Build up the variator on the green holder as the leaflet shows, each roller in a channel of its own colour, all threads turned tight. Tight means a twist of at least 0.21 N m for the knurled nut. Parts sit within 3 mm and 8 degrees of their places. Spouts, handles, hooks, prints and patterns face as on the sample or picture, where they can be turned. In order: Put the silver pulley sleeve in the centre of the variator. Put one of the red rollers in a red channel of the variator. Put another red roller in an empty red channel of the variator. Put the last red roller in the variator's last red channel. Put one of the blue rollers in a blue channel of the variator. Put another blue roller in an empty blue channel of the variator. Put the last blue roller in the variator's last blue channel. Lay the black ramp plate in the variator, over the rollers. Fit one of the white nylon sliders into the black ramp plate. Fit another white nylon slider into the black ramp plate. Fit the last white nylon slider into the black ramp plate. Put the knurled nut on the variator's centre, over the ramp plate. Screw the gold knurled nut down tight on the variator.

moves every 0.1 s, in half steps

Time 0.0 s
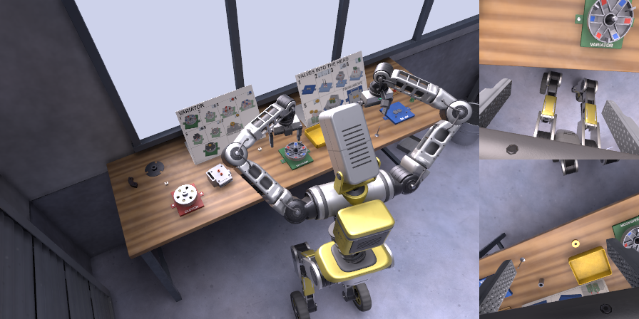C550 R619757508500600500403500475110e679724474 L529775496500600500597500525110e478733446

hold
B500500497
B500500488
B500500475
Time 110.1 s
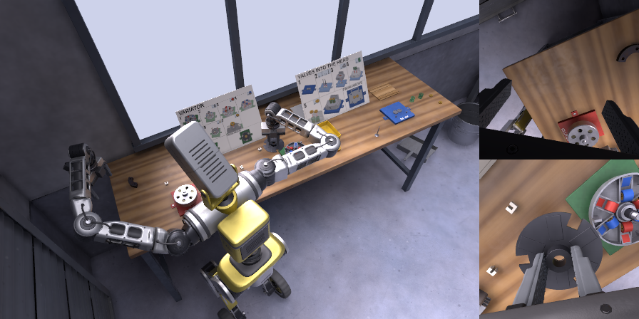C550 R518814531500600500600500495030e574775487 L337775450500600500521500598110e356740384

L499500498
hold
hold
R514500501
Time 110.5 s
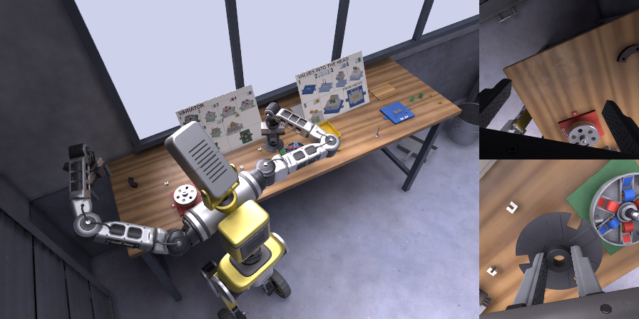C550 R518814531500600500600500495030e574775488 L337775450500600500521500598110e356740383

R532500502
R559502501500498500500
R583506501500496500500
R594508501500496500500e519488432
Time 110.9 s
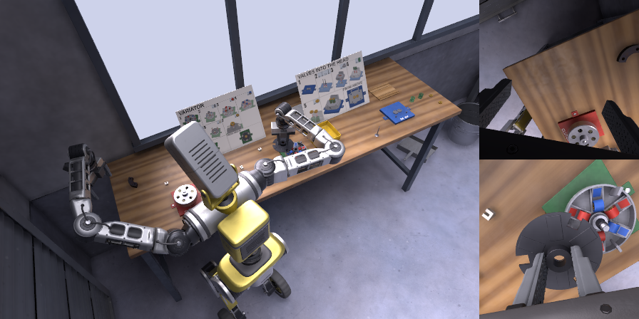C550 R532816531500600500600500497030e577775479 L337775450500600500521500598110e356740383

R590508501500496500500e514486442
R569508502
R543508502
R522508501499498498500
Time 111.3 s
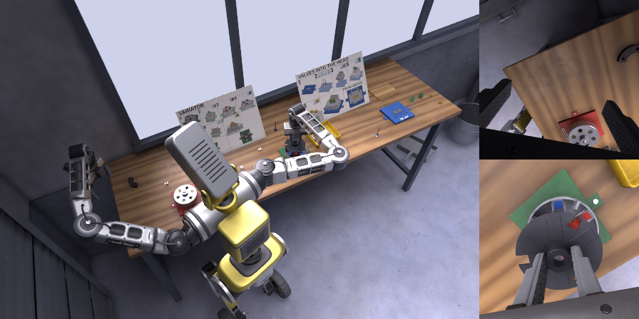C550 R546818531500600500600500499030e580773469 L337775450500600500521500598110e356740383

R507508500
R500506500
hold
hold
hold
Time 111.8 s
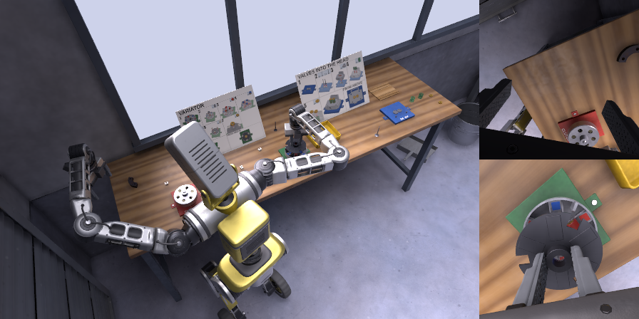C550 R546819531500600500600500499030e580773468 L337775450500600500521500598110e356740383

R503502505
R504508510
R504514510
R503518505
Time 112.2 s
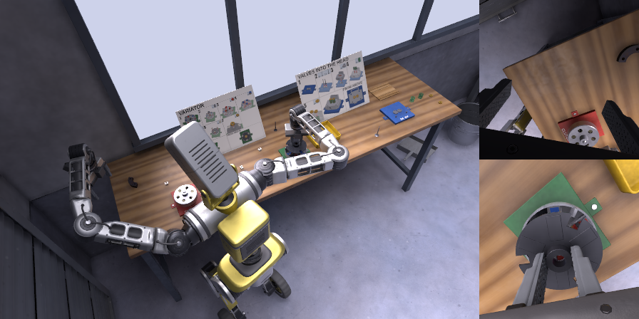C550 R547822533500600500600500499030e580773469 L337775450500600500521500598110e356740383

R501522502
R500522500
R500522500
R499520498
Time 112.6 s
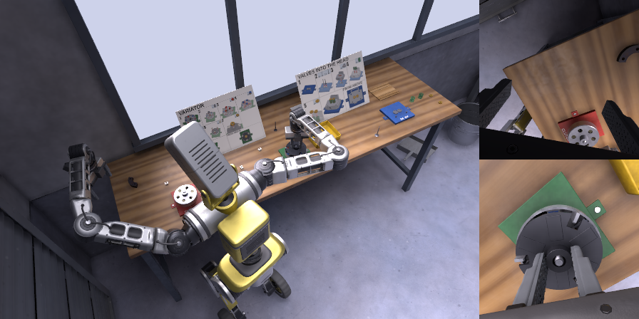C550 R547827533500600500600500499030e580773469 L337775450500600500521500598110e356740383

R499514498
R500508500
hold
R500500500
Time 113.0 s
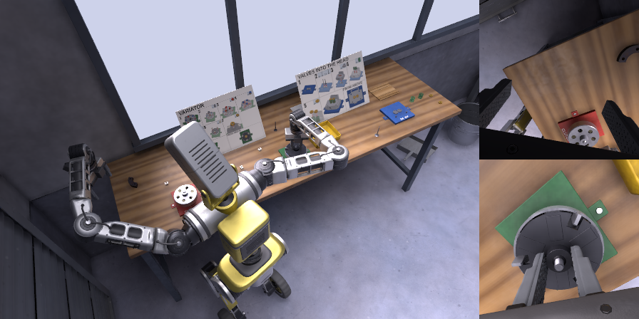C550 R547829533500600500600500499030e580773469 L337775450500600500521500598110e356740383

hold
hold
hold
hold
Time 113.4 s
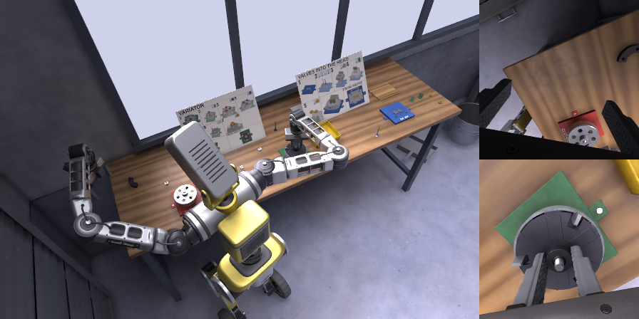C550 R547829533500600500600500499030e580773469 L337775450500600500521500598110e356740383

hold
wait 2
R499500498500500500511
hold
hold
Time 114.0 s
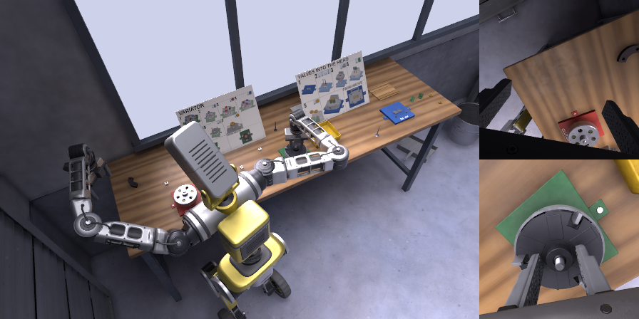C550 R547829533500600500600500499041e580773469 L337775450500600500521500598110e356740383

hold
R500498500
R500488500e502508496
R500476500
R497458502
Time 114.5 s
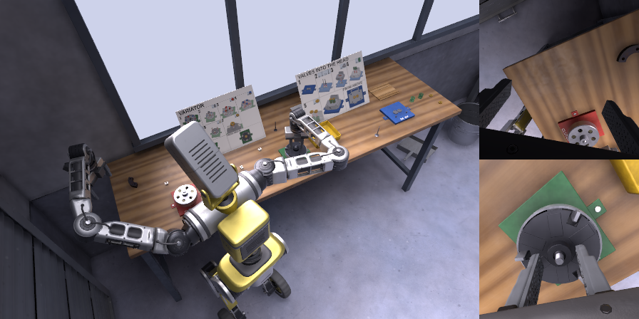C550 R547825533500600500600500499041e580774469 L337775450500600500521500598110e356740383

R490444504500496500500
R464450510500488500500
R433466520500478500500
R403484529500466500500e476504583
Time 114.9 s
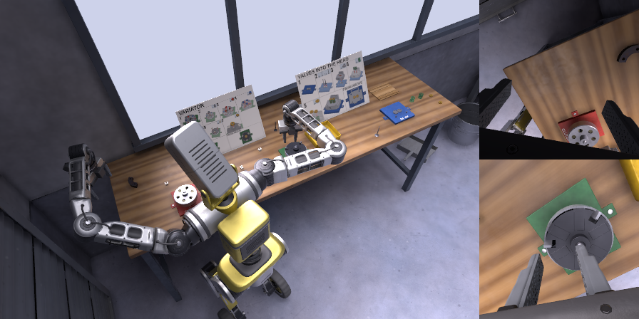C550 R539816535500600500600500508041e578772476 L337775450500600500521500598110e356740383

R385494535500460500497e461506601
R377500537500458500500e451506607
R379504536500458500500
R395512531501464502500
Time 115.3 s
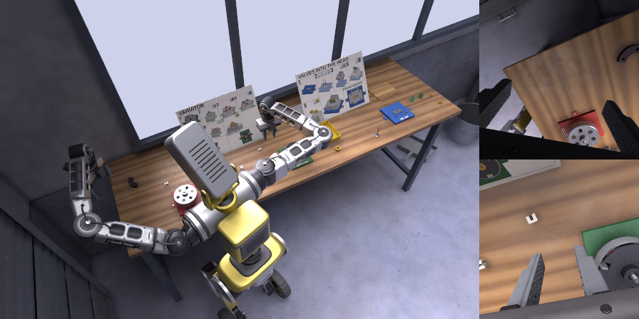C550 R511816544501600500591499541038e568773498 L337775450500600500521500598110e356740383

R416524523501472502500
R446540514501480502500
R470556509500488500500
R489564505
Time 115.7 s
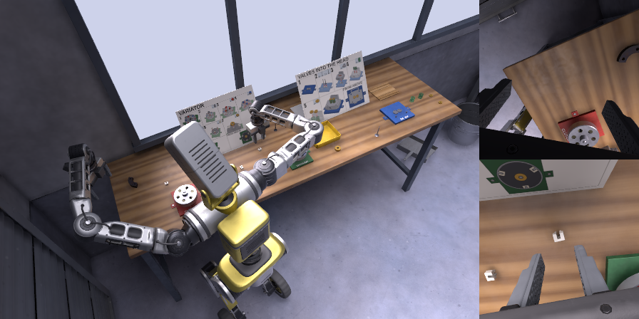C550 R500826547501600500585500553038e560774508 L337775450500600500521500598110e356740383

R498564501
R503548501
R502530499
R500514500
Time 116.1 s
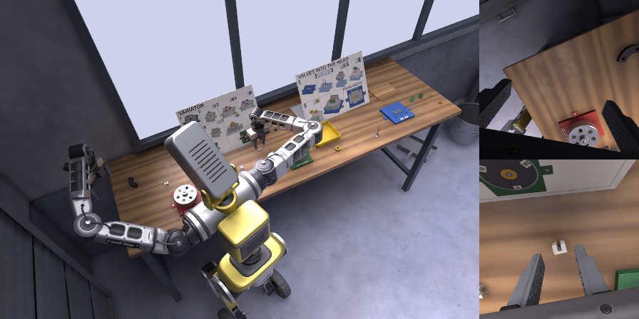C550 R500834547500600500585500553038e560775508 L337775450500600500521500598110e356740383

hold
hold
hold
R502508499
R502518499500498500500
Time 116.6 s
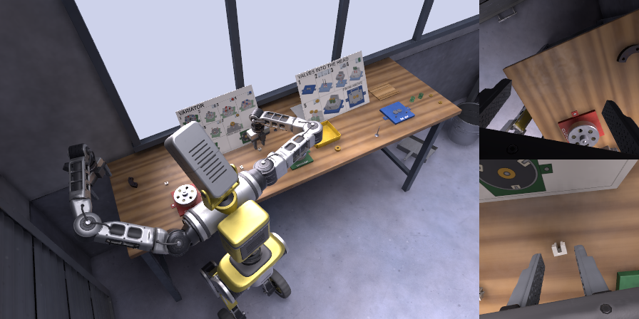C550 R500836547500600500585500553038e560775508 L337775450500600500521500598110e356740383

R502526499
R500526500
R500522500
R500514500
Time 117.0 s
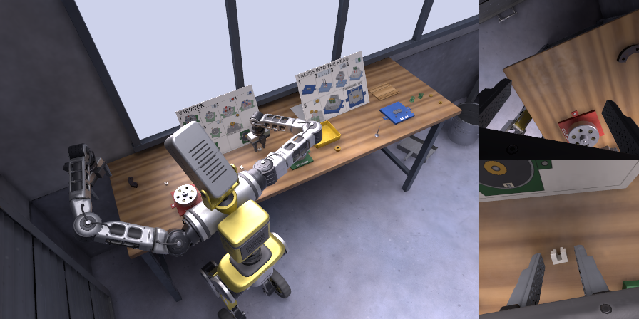C550 R500841547500600500585500553038e560775508 L337775450500600500521500598110e356740383

R500508500
hold
hold
R502500499501500502463
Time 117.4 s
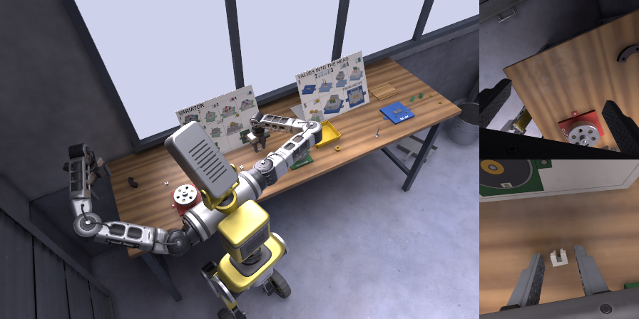C550 R500842547500600500585500553038e560775508 L337775450500600500521500598110e356740383

hold
hold
hold
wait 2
R498486501
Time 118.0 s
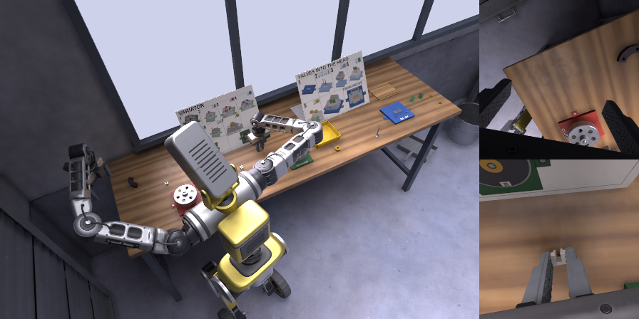C550 R501842547500600500585500553017e560775508 L337775450500600500521500598110e356740383

R498470501499500498500
R500444500
R502424499
R508416498498504501500
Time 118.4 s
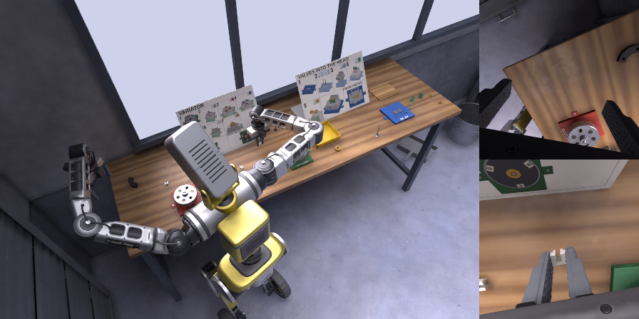C550 R501831547500600500585500553017e561774507 L337775450500600500521500598110e356740383

R518420498498512501500
R541438498500528500500
R565460495500542500500
R591480491500558500500e545498442
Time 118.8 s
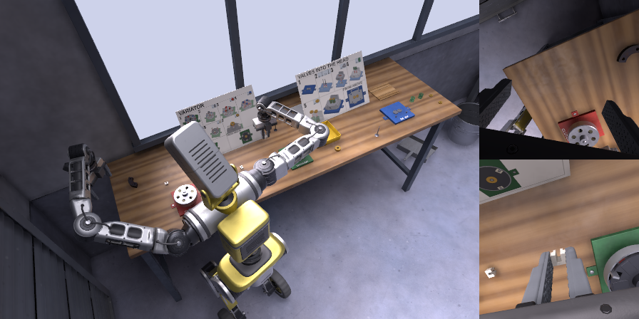C550 R511817546499600500595501531017e565773502 L337775450500600500521500598110e356740383

R610492492499570498500e550502428
R617498492499576498500e546502422
R616500490499576498500
R613504490500572500500
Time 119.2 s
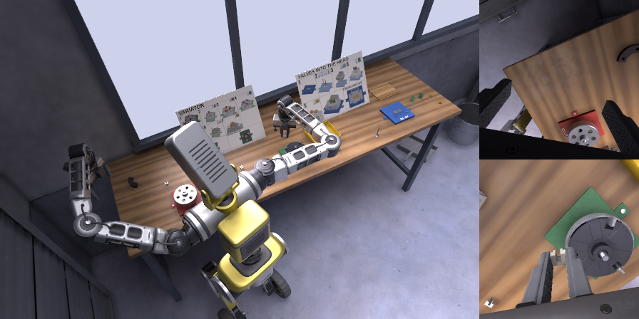C550 R536816543499600500597500476017e575773486 L337775450500600500521500598110e356740383

R607506491502568499500
R585510493501554497500
R559518497499538498500
R531526500500520500500e505508485
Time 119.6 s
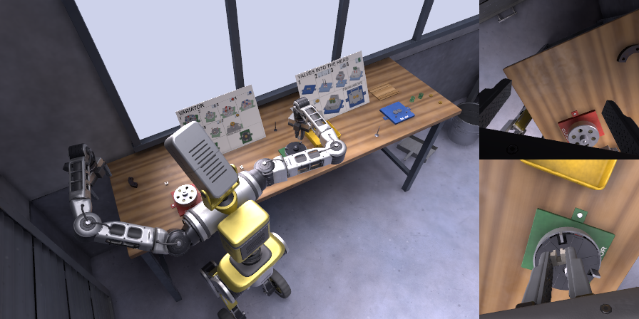C550 R553820542500600500582500443017e578771476 L337775450500600500521500598110e356740383

R512530500
R502524499
R499516498499500498500
hold
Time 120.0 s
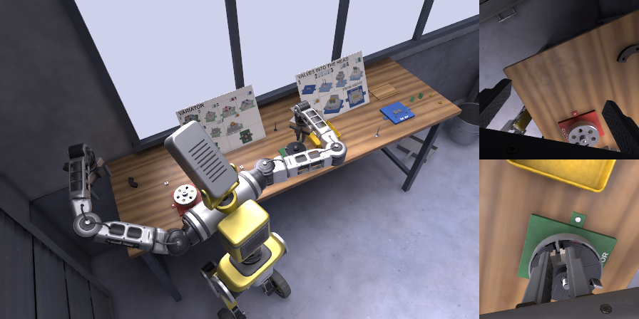C550 R553824542500600500581500442017e578772474 L337775450500600500521500598110e356740383

R498502501
hold
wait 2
R500502500
R500504500
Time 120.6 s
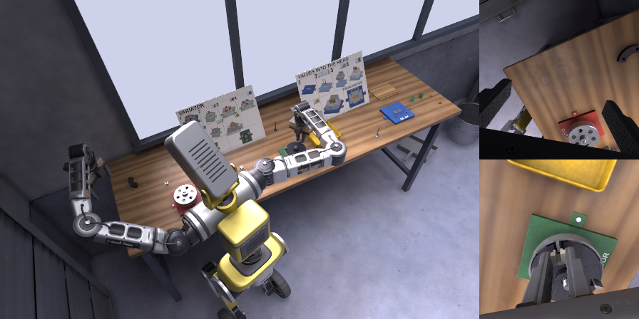C550 R553824542500600500581500442017e578772475 L337775450500600500521500598110e356740383

R500508500
R500510500
R500510500
R503508501
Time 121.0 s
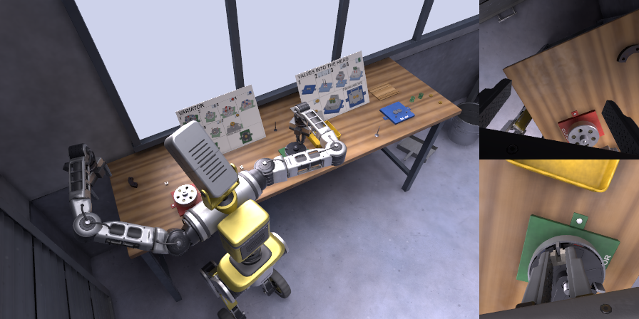C550 R553826542500600500581500442017e578772475 L337775450500600500521500598110e356740383

R503508501
R500510500
R500512500
R500510500
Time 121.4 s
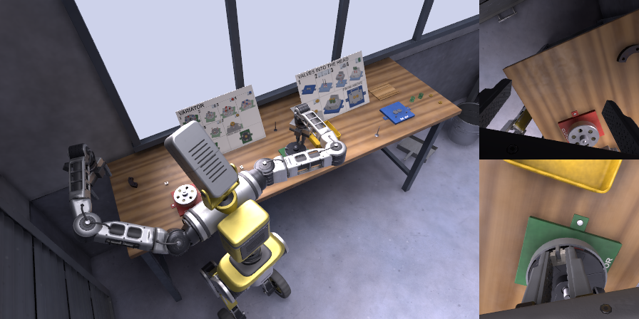C550 R553829542500600500581500442017e578772475 L337775450500600500521500598110e356740383

R500506500
hold
hold
R500500500500500500510
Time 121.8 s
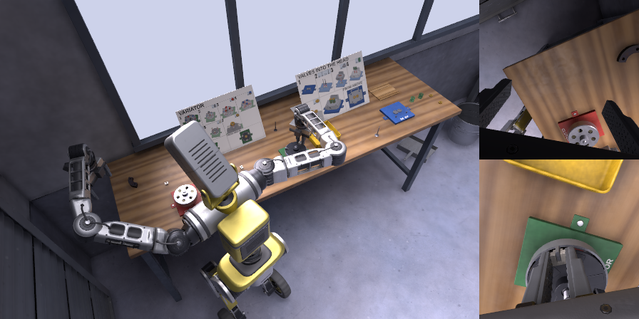C550 R553829542500600500581500442019e578772475 L337775450500600500521500598110e356740383

R500500500500500500509
hold
R500492500
R500482500
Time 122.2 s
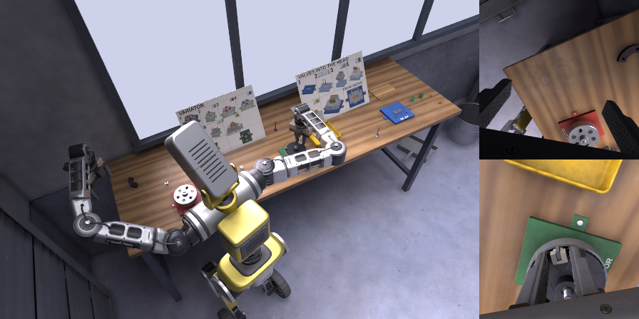C550 R553828542500600500581500442026e578772475 L337775450500600500521500598110e356740383

R499462498
R495446499
R475446494500496500500e499502505
R449458486500492500500e497506511
